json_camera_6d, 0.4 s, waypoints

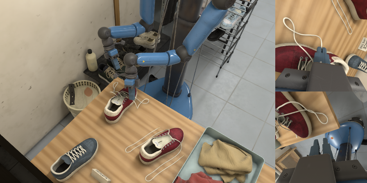R -131 -156 1495, 28 82 50, -49 -33 81, 13. L -32 34 1363, 3 91 42, -33 40 -85, 2. Base. Camera 2039, 2 -59 -81
{"right": {"position": [-0.131, -0.156, 1.495], "rotation": [-0.826, 0.474, -0.305, -0.487, -0.328, 0.809], "gripper": 0.013}, "left": {"position": [-0.032, 0.034, 1.363], "rotation": [0.942, 0.116, -0.315, -0.334, 0.401, -0.853], "gripper": 0.002}, "base": [0.000, 0.000, 0.000]}

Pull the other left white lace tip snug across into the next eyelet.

{"right": {"position": [-0.130, -0.156, 1.495], "rotation": [-0.826, 0.474, -0.305, -0.487, -0.329, 0.809], "gripper": 0.013}, "left": {"position": [-0.031, 0.034, 1.364], "rotation": [0.942, 0.117, -0.315, -0.335, 0.401, -0.853], "gripper": 0.000}, "base": [0.000, 0.000, 0.000]}
